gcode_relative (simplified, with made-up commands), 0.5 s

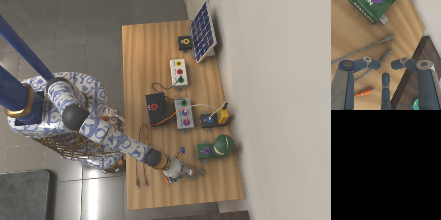R 598 -412 856, 54 -19 -82, 10 -95 29, 25, tips 0 -21 132, 18 10 132, -18 10 133. Base. Camera 519 -564 2034, 2 38 -93, 100 -10 -2

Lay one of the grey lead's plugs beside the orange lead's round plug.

G91 G1 X16.7 Y-8.8 Z-35.0 A-0.6 B-0.3 C2.2 S25.2
